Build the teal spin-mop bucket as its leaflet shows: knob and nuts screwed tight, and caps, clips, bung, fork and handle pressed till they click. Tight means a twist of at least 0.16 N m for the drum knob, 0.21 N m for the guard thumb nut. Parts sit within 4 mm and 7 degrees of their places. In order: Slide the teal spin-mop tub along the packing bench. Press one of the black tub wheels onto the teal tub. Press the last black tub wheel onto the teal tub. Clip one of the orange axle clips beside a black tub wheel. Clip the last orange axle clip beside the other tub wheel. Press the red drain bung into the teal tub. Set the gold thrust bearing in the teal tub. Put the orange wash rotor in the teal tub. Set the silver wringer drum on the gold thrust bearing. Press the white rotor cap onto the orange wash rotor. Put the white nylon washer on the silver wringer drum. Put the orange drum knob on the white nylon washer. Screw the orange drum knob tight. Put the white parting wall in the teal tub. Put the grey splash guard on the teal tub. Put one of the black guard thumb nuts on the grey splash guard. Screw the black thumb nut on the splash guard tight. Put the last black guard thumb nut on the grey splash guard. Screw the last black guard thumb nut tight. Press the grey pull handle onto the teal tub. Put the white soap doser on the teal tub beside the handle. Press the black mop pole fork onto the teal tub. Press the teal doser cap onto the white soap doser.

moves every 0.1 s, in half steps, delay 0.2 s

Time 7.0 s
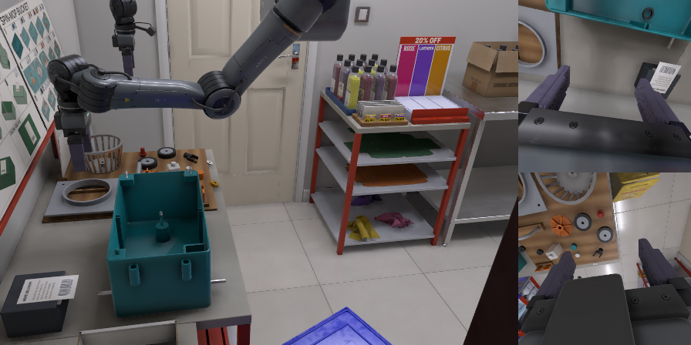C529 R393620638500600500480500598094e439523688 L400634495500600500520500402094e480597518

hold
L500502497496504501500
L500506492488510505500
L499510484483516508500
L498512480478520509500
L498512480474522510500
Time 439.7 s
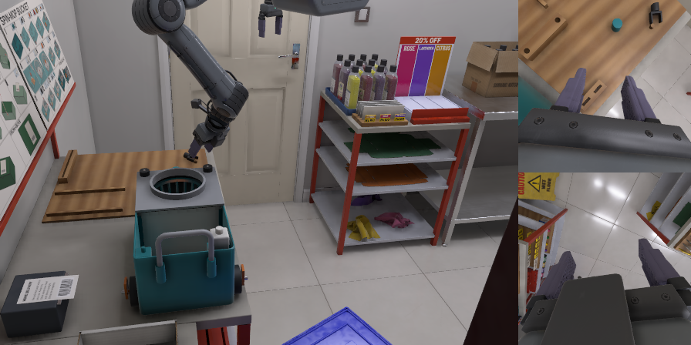C529 R517609760500600500569500572094e584511750 L461663573459582539570501572052e448551518

L476538594508486512500
L476536594508486512500
L476536594508486512500
L478538595508486512500e531574571
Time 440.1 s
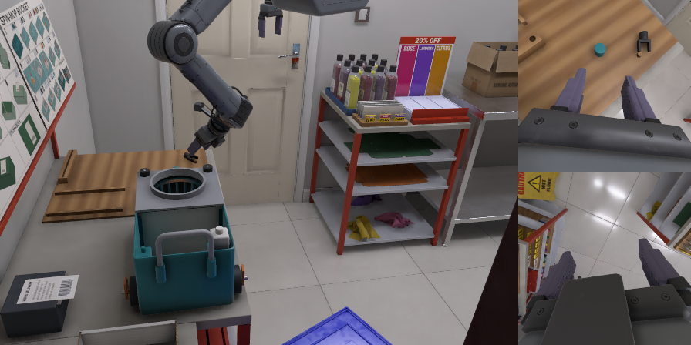C529 R517609760500600500569500572094e584511750 L456672594447575540561502579052e454570527

L478536592508486512500
L479534588508488512500
L480532580507488510500
L485526564505490509500
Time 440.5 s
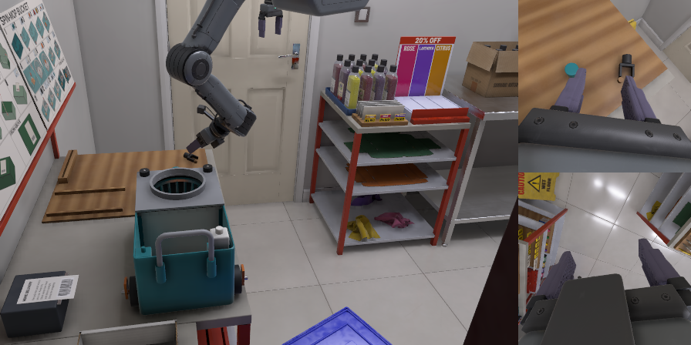C529 R517609760500600500569500572094e584511750 L450680616436567538552502585052e461586542

L489518545503492506500
L495508521
hold
hold
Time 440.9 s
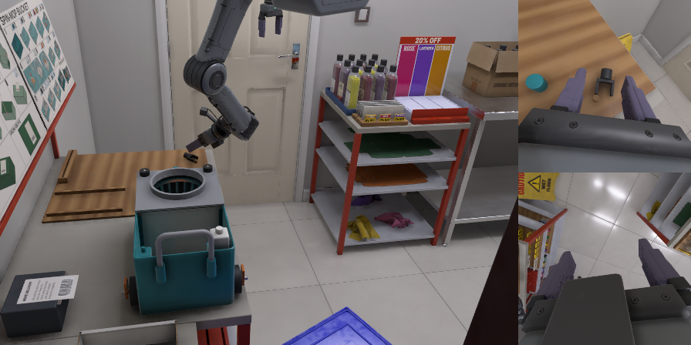C529 R517609760500600500569500572094e584511750 L447686630429561535545502589052e469595555

hold
L494518505
L487534509499500501500
L484540512
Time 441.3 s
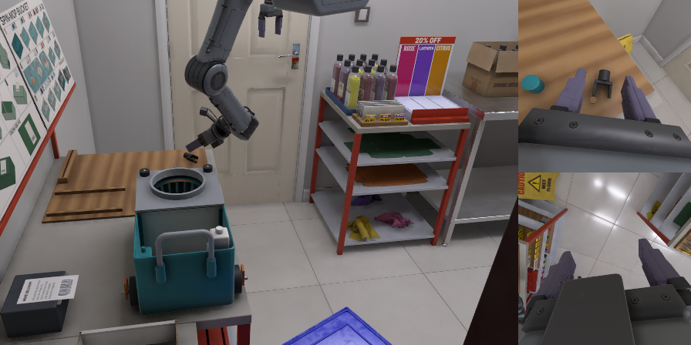C529 R517609760500600500569500572094e584511750 L447686631429561535545502589052e469596556

L485540511499500501500
L485536508
L490528507499500501469
L493514504
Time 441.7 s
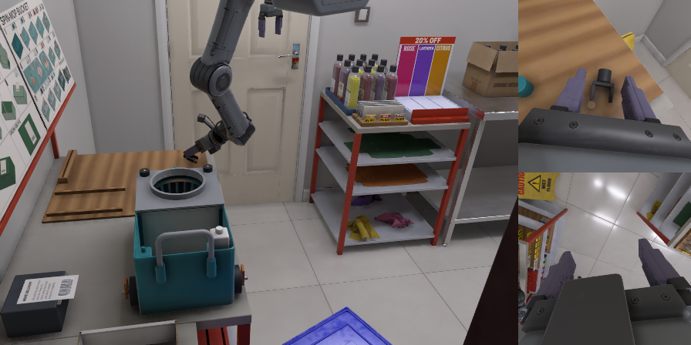C529 R517609760500600500569500572094e584511750 L444695633428561534545503589052e473598561

hold
hold
hold
hold
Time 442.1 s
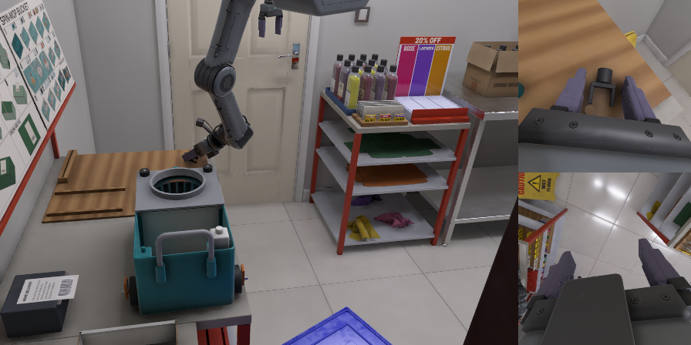C529 R517609760500600500569500572094e584511750 L442698634428560534545504589052e474599565

hold
hold
hold
L500478500
L500460500
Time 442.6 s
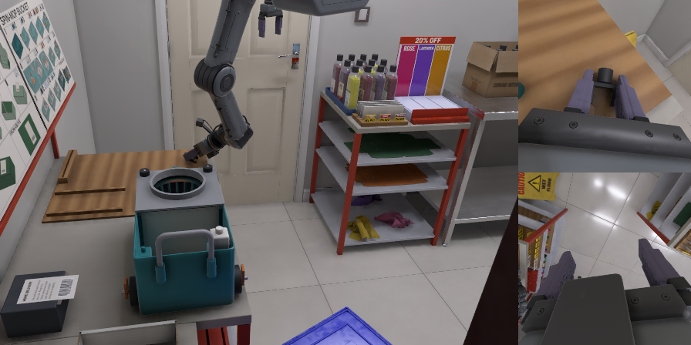C529 R517609760500600500569500572094e584511750 L442698634428560534545504589033e474599564

L497468497497494494500
L499486499496488487500
L499496499495484483500
L499500496494482481500
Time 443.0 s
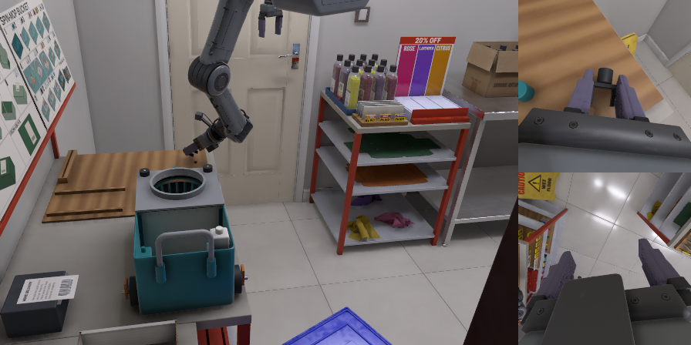C529 R517609760500600500569500572094e584511750 L442692634429563531542503591033e471597561

L499502496493482480500
L499502496493482477500
L499502496494482478500
L499502496495482480500
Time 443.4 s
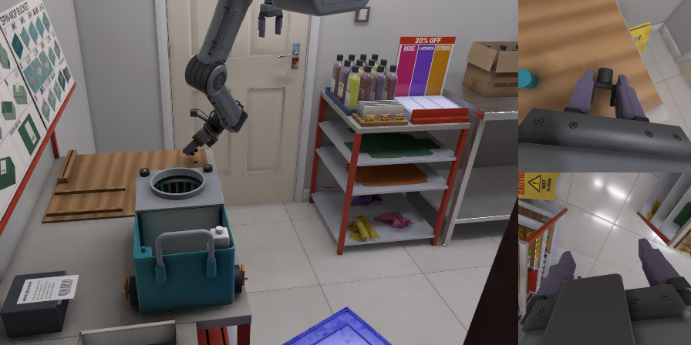C529 R517609760500600500569500572094e584511750 L442692633436575518530503595033e469596559

L500502497498482480500
L499500499498482480500
L500500497498484480500
L501500499500484482500
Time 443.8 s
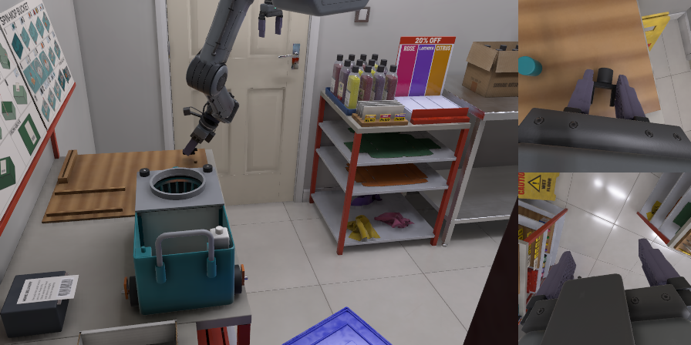C529 R517609760500600500569500572094e584511750 L441693632447584507517502599033e470596556

L501500499500484482500
L501500499500484482500
L499498499500486482500
L500498500501486483500
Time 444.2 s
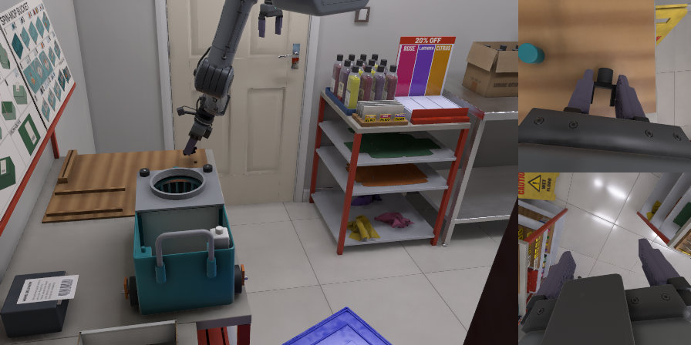C529 R517609760500600500569500572094e584511750 L442693632459591501504501600033e475597554

L501500499501484483500
L501500499500484482500
L501500499501486483500
L501498501501486483500
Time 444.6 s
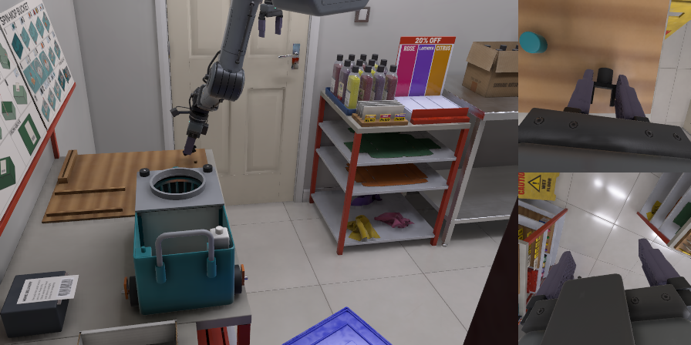C529 R517609760500600500569500572094e584511750 L442692631472596497492501600033e483600556

L501500499501484483500
L500500500502486485500
L500498500504488486500
L501498501503490489500
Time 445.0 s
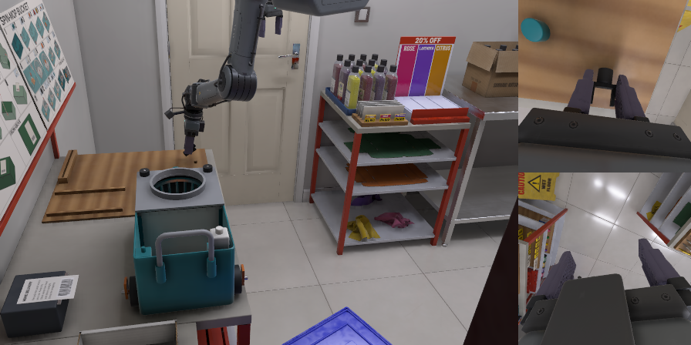C529 R517609760500600500569500572094e584511750 L442692631486599495481502598033e490602561

L501500501500494494500
hold
hold
hold
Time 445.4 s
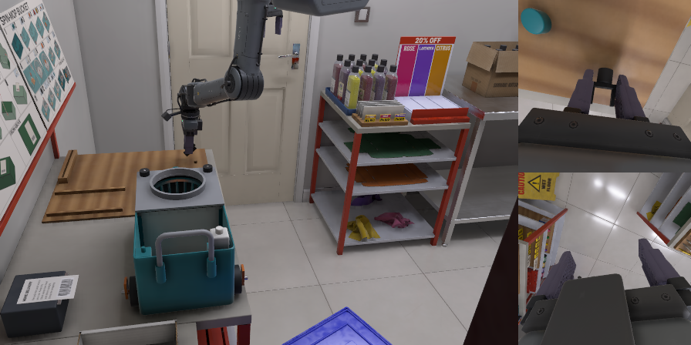C529 R517609760500600500569500572094e584511750 L442692632493600496476502597033e495603565

hold
hold
L499500501
hold
hold
L500500500
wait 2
Le495500497
Le478496490
Le463494485
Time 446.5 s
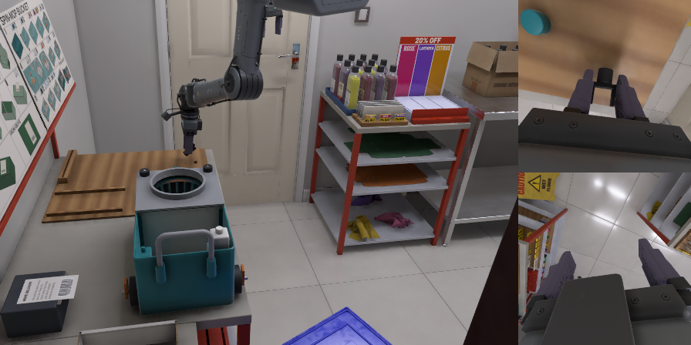C529 R517609760500600500569500572094e584511750 L442692632493600496476502597033e494603566

Le458492486
L500500500e455492489
L500500500501500499500e452490492
Le449488494
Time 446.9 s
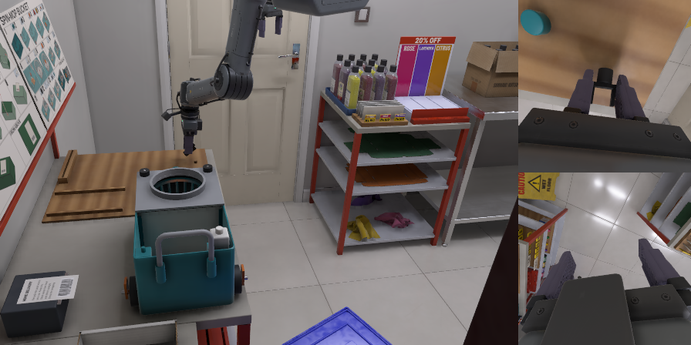C529 R517609760500600500569500572094e584511750 L442692632492600496476502597033e487602563

L500500500e446484497
Le445482501
Le443480502
Le440478505
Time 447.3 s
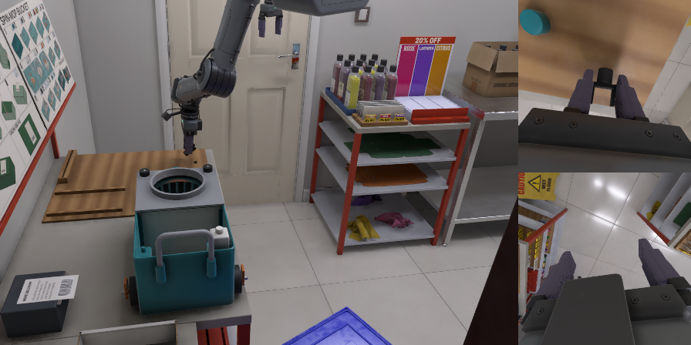C529 R517609760500600500569500572094e584511750 L442692632492600496476502597033e476599561

Le440476508
Le443472511
Le443470514
Le445468517
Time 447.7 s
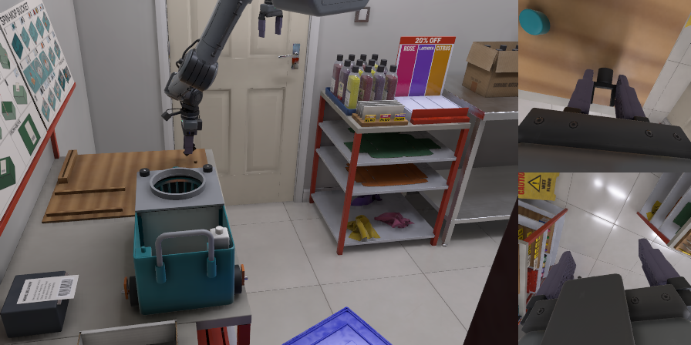C529 R517609760500600500569500572094e584511750 L442692632492600496476502597033e463594562

Le448468520
Le451468523
Le453466526
Le456466529
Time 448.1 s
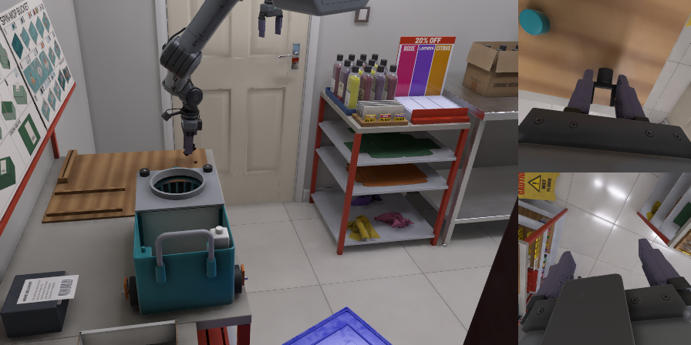C529 R517609760500600500569500572094e584511750 L442692632492600496476502597033e451587566

Le459466532
L501500499
Le491492508
hold
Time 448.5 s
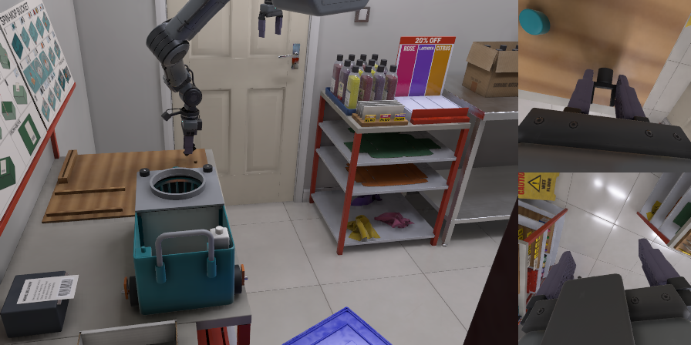C529 R517609760500600500569500572094e584511750 L442692632492600497476502597033e441580572

hold
hold
L500500500502494493500
L500500500504490486500
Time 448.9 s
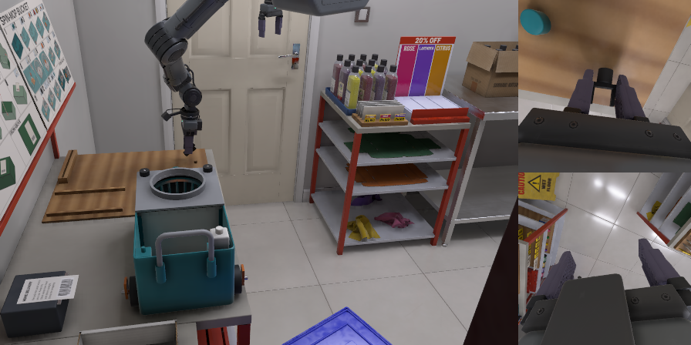C529 R517609760500600500569500572094e584511750 L442692632493600496476502597033e440578573

L500498500505488485500
L501498501505486485500
L501500501507484483500
L500500503507484483500
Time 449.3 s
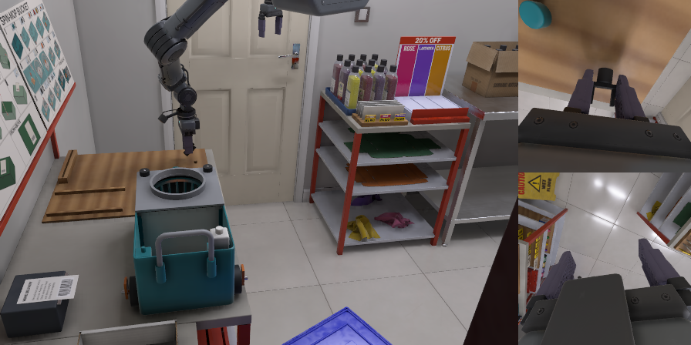C529 R517609760500600500569500572094e584511750 L442692632502600499468502595033e439578572

L500500503508484485500
L500500503508484485500
L500500503508486485500
L498500504509486486500
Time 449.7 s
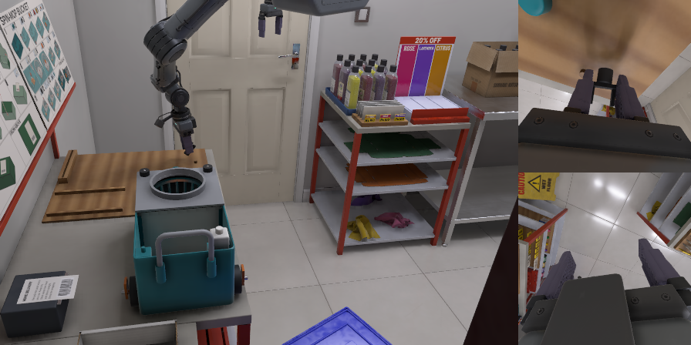C529 R517609760500600500569500572094e584511750 L442692632515599505457501590033e440578570

L500500503509486486500
L499500501511484485500
L498500504511484485500
L500502503509486486500
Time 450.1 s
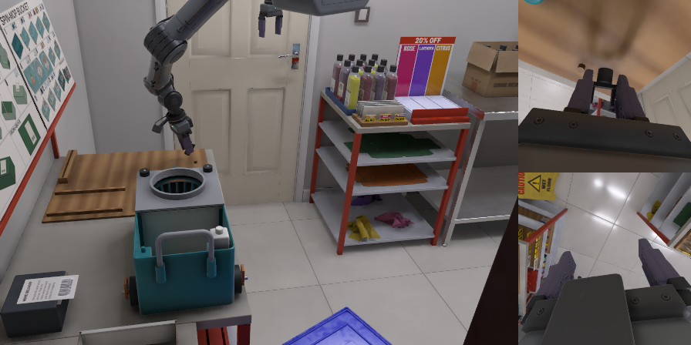C529 R517609760500600500569500572094e584511750 L442692633524596514447501585033e440578568

L501502504511486488500
L500500506512484487500
L498500504512484487500
L497500503513484488500
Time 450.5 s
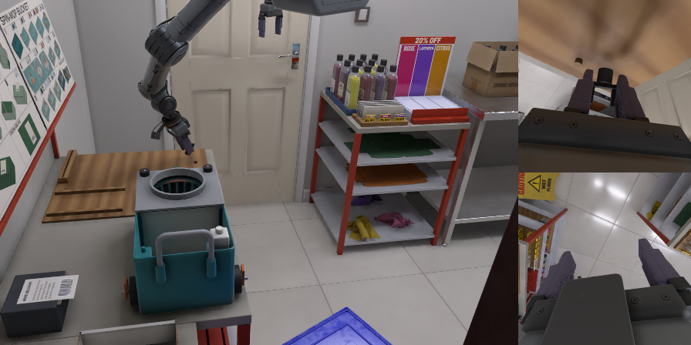C529 R517609760500600500569500572094e584511750 L442692634532591525438501578033e441579566

L498500504513486488500
L496500504513486488500
L497500505515484489500
L497500505515484489500
